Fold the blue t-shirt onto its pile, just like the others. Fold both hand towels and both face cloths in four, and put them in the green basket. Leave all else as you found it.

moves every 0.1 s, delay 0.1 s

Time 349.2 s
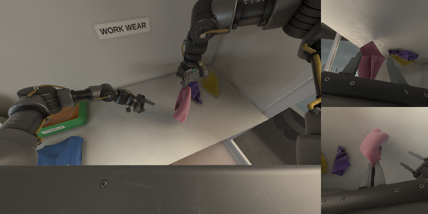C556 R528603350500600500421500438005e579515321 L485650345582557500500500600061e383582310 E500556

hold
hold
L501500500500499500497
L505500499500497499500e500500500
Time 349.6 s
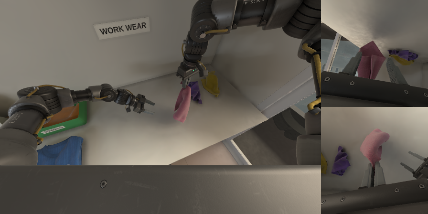C556 R528603350500600500421500438005e579515321 L485650345582557500500500600061e383582310 E500556

L509500498500495499500
L516499497501492498500
L521499497501489497495
L523499496501488497500
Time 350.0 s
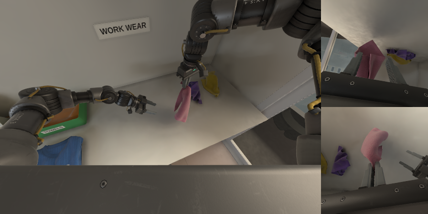C556 R528603350500600500421500438005e579515321 L490650344583556507491500600053e383586309 E500556

L522498496501488497500
L522498497501488497500
L522500497501488498495
L523499496501488498500
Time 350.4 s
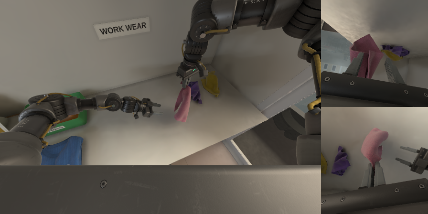C556 R528603350500600500421500438005e579515321 L500649343582552522474499597048e387593307 E500556

L523499496501488497497
L523499497501488497500
L522499497501488497500e519519496
L518499497501490498500
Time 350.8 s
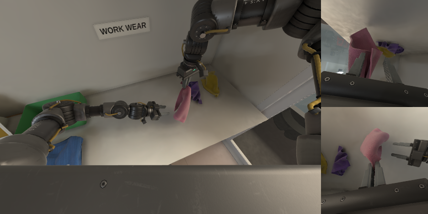C556 R528603350500600500421500438005e579515321 L509649342579549537458500591045e394602306 E500556

L513500497500493498500
L507500499
hold
hold
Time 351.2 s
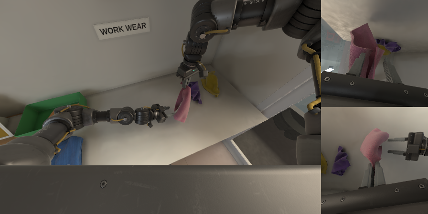C556 R528604350500600500421500438005e579515321 L514649341577547544450501587045e397605305 E500556

hold
hold
hold
hold
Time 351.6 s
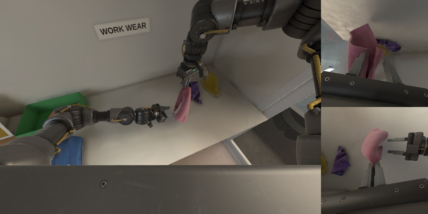C556 R528603350500600500421500438005e579515321 L514649341577547544450501587045e397605305 E500556

hold
hold
hold
hold
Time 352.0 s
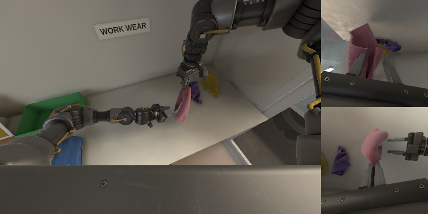C556 R528603350500600500421500438005e579515321 L514649341577547544450501587045e397605305 E500556

hold
hold
hold
hold
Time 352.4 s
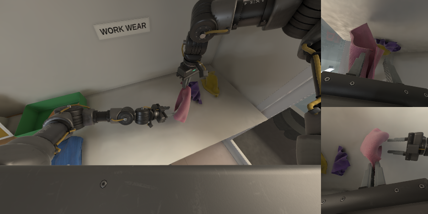C556 R528603350500600500421500438005e579515321 L514649341577547544450501587045e397605305 E500556

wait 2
L502501501500499500497
L504502502
L506504503
L508506505500500500497
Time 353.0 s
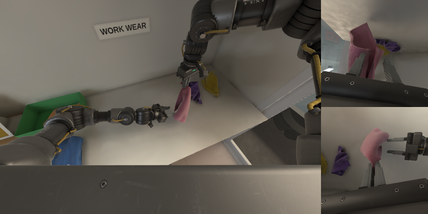C556 R528603350500600500421500438005e579515321 L515650342576547544450501586042e399606305 E500556

L509507505
L509507505
L508507505
L508507505500500500497
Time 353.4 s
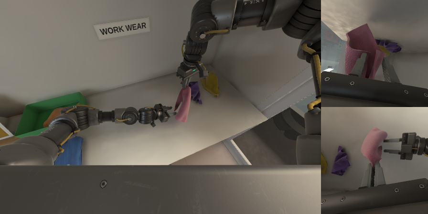C556 R528603350500600500421500438005e579515321 L519653344576547544450501586039e403608305 E500556

L508507505
L508507505
L509506505
L509506505
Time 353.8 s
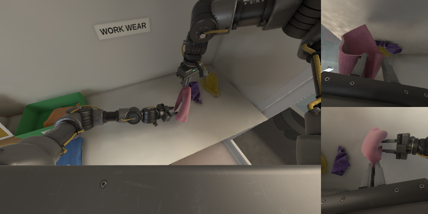C556 R528603350500600500421500438005e579515321 L522656346576547544450501586036e407609306 E500556

L506505504
L504504502501500500497
L502502501
hold
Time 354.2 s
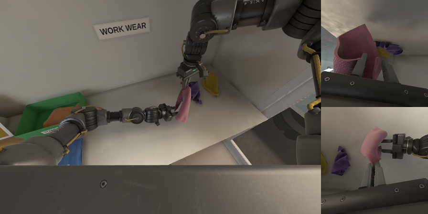C556 R528604350500600500421500438005e579515321 L525658348576547544450500586033e410610306 E500556

hold
hold
hold
hold
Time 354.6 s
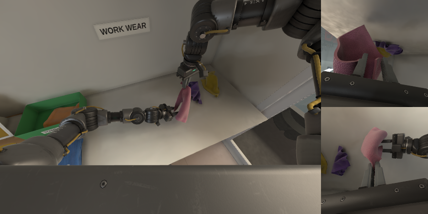C556 R528603350500600500421500438005e579515321 L525658348576547545450500586033e410610306 E500556

hold
hold
hold
L500500500500500500467
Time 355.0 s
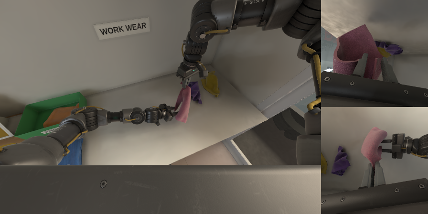C556 R528603350500600500421500438005e579515321 L525658348576547545450500586033e410610306 E500556

hold
hold
hold
hold
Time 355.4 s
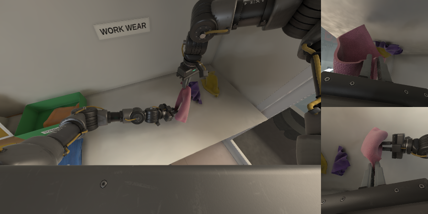C556 R528603350500600500421500438005e579515321 L525658348576547545450500586003e410610306 E500556

hold
hold
hold
hold
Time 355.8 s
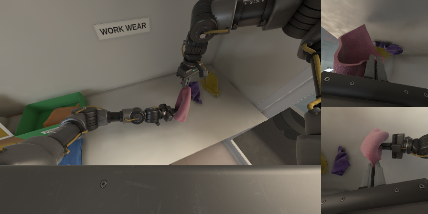C556 R528603350500600500421500438005e579515321 L525658348576547545450500586003e410610306 E500556

hold
hold
hold
hold
R499500499500499500500 L495499500499501502500
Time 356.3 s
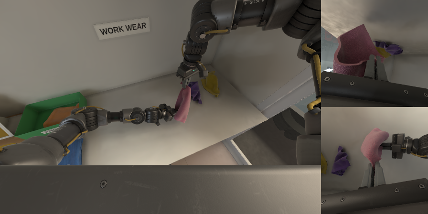C556 R528603350500600500421500438005e579515321 L525658348576547545450500586003e410610306 E500556

R499500499500497500500 L490498500498502504500
R499500500500495500500 L483496500497504506500e487481511
R499500500500494500500 L479496499497505507500e485477513
R499500500500494500500 L477494499496505508500
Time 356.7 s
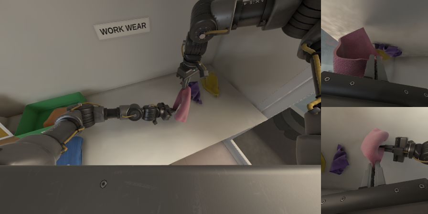C556 R528604350500600500425500433005e579515321 L518656348575554539454499589003e405604309 E500556

R499500500500494500500 L478494499496505508500
R500500500500493500500 L478493500496505509500
R500500500500493500500 L479493500496505509500
R499500499500493500500 L479492500496505508500
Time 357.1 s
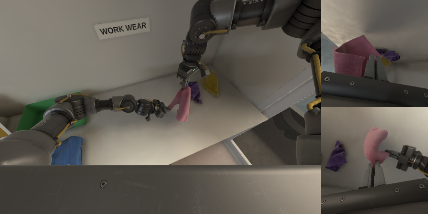C556 R528604350500600500432500427005e579515321 L509654347570565531460499591003e400594313 E500556

R499501499500493500500e496496499 L479491500496505508500
R499501500500493499500 L480491500497505508500
R499500500500493500500 L480490500497506509500
R499500500500493500500 L481491500496506509500
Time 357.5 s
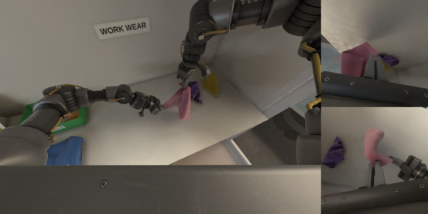C556 R527604350500600500440500420005e578513321 L501650347564573523466499594003e397584317 E500556

R499500500500492500500 L481490500497505509500
R499500500500492500500 L482489500497505509500
R499500499500492500500 L482488500497505509500e501472509
R499500499500492500500 L481486501498505510500
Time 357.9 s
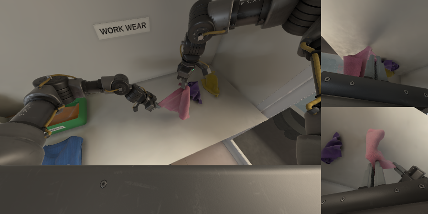C556 R527604350500600500449500414005e577513321 L493645348555582516473500596003e396574320 E500556

R499501500500492500500 L482486501498504510500
R499500500500492500500 L483485501498504510500
R499500500500492500500 L483484501498505510500
R499500500500493500500 L484483500498505509500
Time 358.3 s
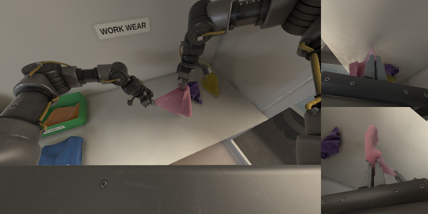C556 R526604350499600500459499409005e576513321 L485639348544589511479499598003e397563323 E500556

R499500500500493499500 L484483500498505509500
R499500499500492499500 L485482501498505510500
R499500499501492500500 L486482501498505510500
R500501500500492500500 L488482501498504510500
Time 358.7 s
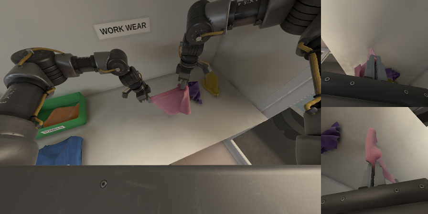C556 R525605350499600500469500405005e576513321 L479631349533594506486499599003e400553325 E500556

R501500500500493499500 L489482501498504509500
R500500500500492499500 L489481501498504509500
R499500500500492499500 L490481501499504509500e512468502
R499500500500492499500 L491480501499504508500e515465501
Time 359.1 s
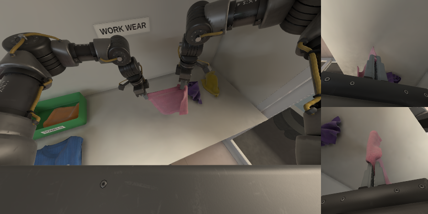C556 R525605350500600500480499402005e575513321 L475623349521598502492500600003e405543326 E500556

R500500499500492500500 L491479501500503508500e514463499
R500501499500492500500 L492479501500503508500e516466498
R500501499500493499500 L493478501499503508500e516469497
R500500500501493499500 L493477501499503508500e517469496
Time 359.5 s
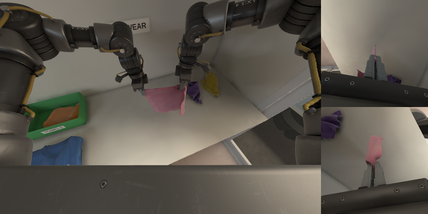C556 R524605350499600499491499400005e574512321 L472614350510600501496500600003e411528326 E500556

R500500500501492499500 L493478501500503508500e517467494
R501500500500494499500 L495482501500503506500e516472494
R502500499500496499500 L497486500499502505500e512480495
R502500500500498499500 L498492500e507489497
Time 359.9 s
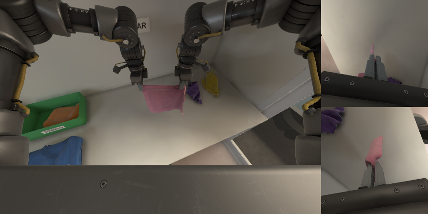C556 R523605350499600500499500400005e573512321 L470607350501600500499500600003e417517323 E500556

R502501500500499499500 L498498500500501501500
hold
hold
hold
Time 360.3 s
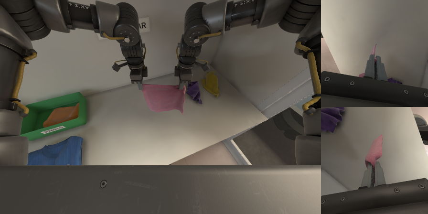C556 R523606350499600500500500400005e573512321 L470606350500600500500500600003e418516323 E500556

hold
hold
hold
hold
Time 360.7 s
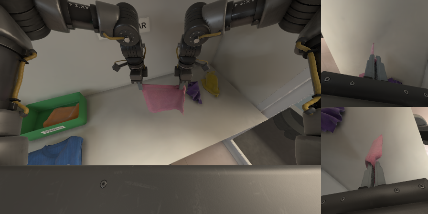C556 R523606350499600500500500400005e573512321 L470606350500600500500500600003e418516323 E500556

hold
L499500500
R503500500
hold
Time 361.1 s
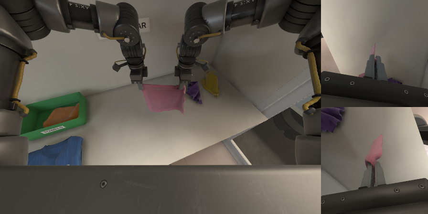C556 R523606350499600500500500400005e573512321 L470606350500600500500500600003e418516323 E500556

hold
hold
R503501499500497499500
R503501498500494499500 L499501499
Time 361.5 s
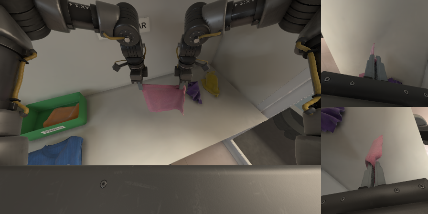C556 R523606350499600500502500400005e574512321 L470606350500600500500500600003e418516323 E500556

R503502497500490499500 L499502497
R502502497500487499500 L499503496
R502503496500486499500e497495498 L499503496
R502503496500486499500 L499503496
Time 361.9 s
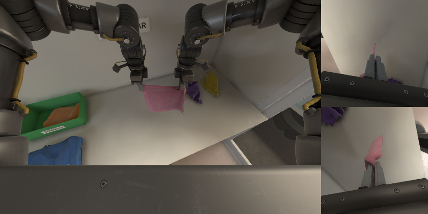C556 R523607349499600500518500402005e573511321 L470607349500600500500500600003e418517323 E500556

R502502496500485499500 L499503496
R503502496500485499500 L499502496
R503503496500486499500 L500502496
R502503496500486499500 L500503496
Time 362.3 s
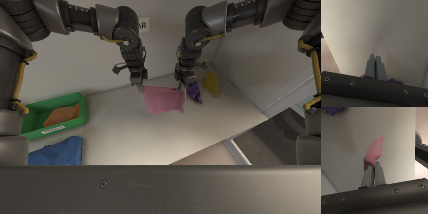C556 R523607347499600500538500408005e573510320 L470608347500600500500500600003e417517323 E500556

R502503496500485499500 L500503496
R502502496500485499500 L499503496
R502502496500485499500 L499503496
R502503496501485499500 L500503496
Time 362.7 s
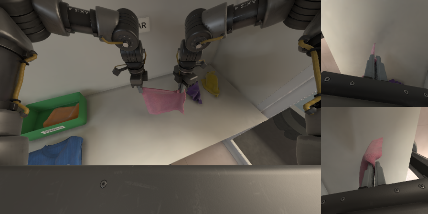C556 R523608346499600499557500418005e573510320 L470609346500600500500500600003e417518323 E500556

R501503496501486499500 L501503496
R500502496500486500500 L501503496
R500502497500486500500 L501502496
R500502497500485500500e497496499 L500502496
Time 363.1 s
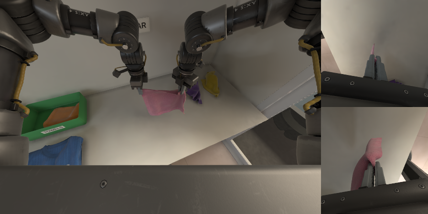C556 R523609344500600500573500431005e573509320 L470610344500600500500500600003e416518324 E500556

R500502496500485500500 L500502496
R500502496500486500500 L500503496
R500502496500488499500 L501502497
R500501498500492500500 L501501498
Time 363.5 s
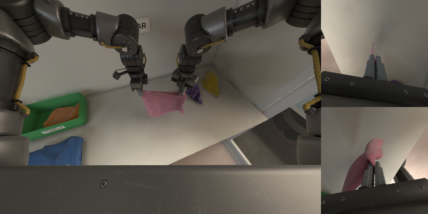C556 R523611343500600500585500447005e572509320 L470611343500600500500500600003e416519324 E500556

R500501499500495500500
L500500499
R500500499
hold
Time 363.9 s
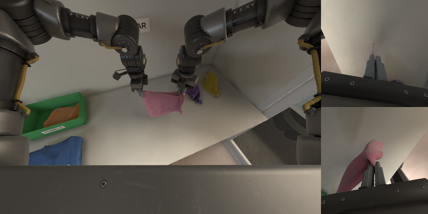C556 R523611343500600500587500450005e572509320 L470611342500600500500500600003e416519324 E500556

hold
hold
hold
hold
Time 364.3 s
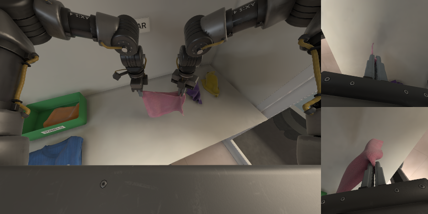C556 R523611343500600500587500450005e572509320 L470611343500600500500500600003e416519324 E500556

hold
hold
hold
hold
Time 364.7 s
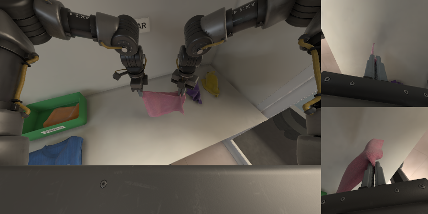C556 R523611343500600500587500450005e572509320 L470611343500600500500500600003e416519324 E500556

hold
hold
hold
hold
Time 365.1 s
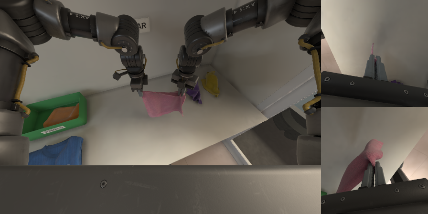C556 R523611343500600500587500450005e572509320 L470611343500600500500500600003e416519324 E500556

hold
R499500497500504500500 L499500496
R498500493499508499500 L498500493499500500500
R497500488498512499500 L496500489498500500500
R496500486498515499500 L495500486498501500500
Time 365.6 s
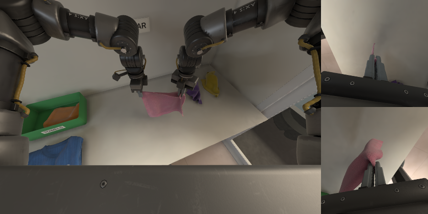C556 R523611341501600499583499444005e571509320 L470611341500600499500501600003e415519324 E500556

R495501485498517499500 L495501484497501500500
R496501485498518498500 L496502484497500500500
R497502484497518498500e497501501 L496502484497500500500
R497502485497518499500e498500500 L496502485
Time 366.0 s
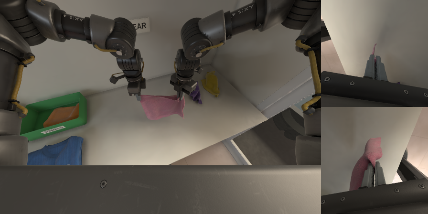C556 R521611335502600496566496425005e571510321 L468612334500600496500504600003e412520323 E500556

R497503485498518499500e499503501 L496503485497500500500
R497503485498518498500 L496503485497500500500
R498504485498518498500 L497503485497500500500
R498504486498518498500 L497504485497501500500
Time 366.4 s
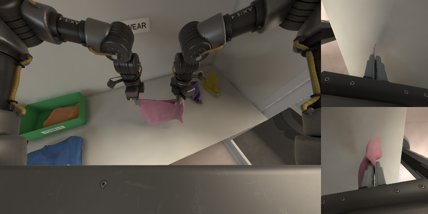C556 R519612328502600492545492411005e570511321 L466613328500600493500507600003e410521323 E500556

R499505486498518499500 L497505486497501501500
R499505486497517499500 L497505486497500501500
R500505486497518498500 L498504485
R500505486498518498500 L498505485498500500500
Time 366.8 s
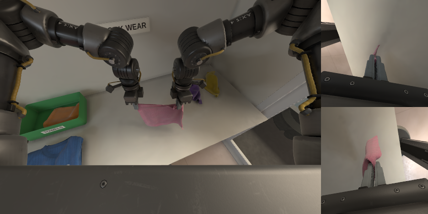C556 R518614322500599488521489403005e571515323 L466615322500599489500511599003e409523323 E500556

R500506486498515498500 L498506486497500500500e498503501
R500508485498512498500 L498507486497500500500e499503501
R501511484498507499500 L498510484497500500500
R502514484498503499500 L499514484
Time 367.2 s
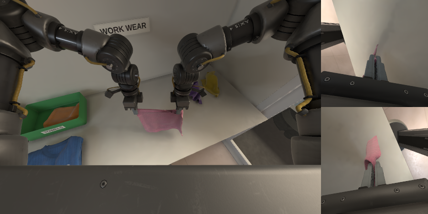C556 R518617316500599486501486401005e572518324 L465618316500599486500514599003e409525324 E500556

R502516486498501499500e496511504 L499516485498500500500
R502517489498500499500e495511504 L499517489498501500500
R501516495e496511504 L499516495
R501514502500500499500 L499514502500500501500
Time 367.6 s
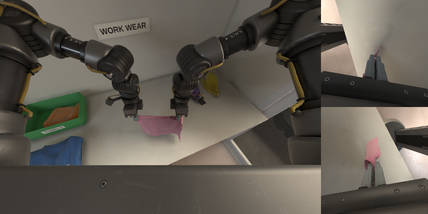C556 R518624311500599483500483401005e571523326 L465624311500599483500517599003e409531326 E500556

R502513510502500499500 L499512510502500501500
R502513515503500500500 L499511515503500500500
R502512519503500500500 L499511518
R502511521503500499500 L499511521502500500500
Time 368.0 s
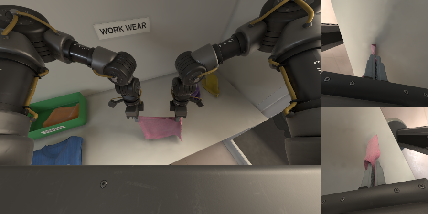C556 R518629315499599486500486401005e570527327 L465629315500599486500514599003e410534326 E500556

R502512521503500499500 L499512522503500500500
R501512520 L499512520503500500500
R501513519502500499500 L499513518503500501500
R502512516503500499500 L499512516
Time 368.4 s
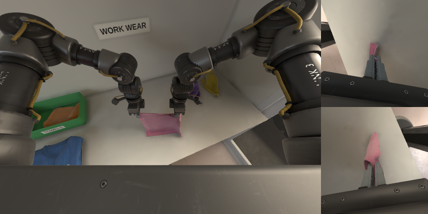C556 R518634324499599488500488401005e569531328 L465634323500599489500511599003e411538327 E500556

R502508510 L499507510
hold
hold
L498500500
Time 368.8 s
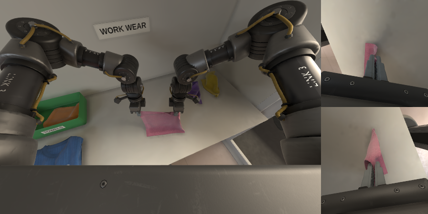C556 R518636327500600490500490400005e569532328 L465637327500600490500510600003e412539327 E500556

hold
R502502503 L499502503
R502507509 L499507508501500500500
R502512514501500499500e495507502 L499511513502500500500
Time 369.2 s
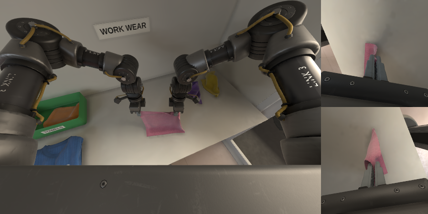C556 R518637328500600491500491400005e568533328 L465637328500600490500510600003e412540328 E500556

R501514515502500499500e495508502 L498513515
R501515515503499500500e495507501 L498514516502500500500
R502515515e496509501 L499515515e505507502
R502514516502500499500 L499514515503500501500
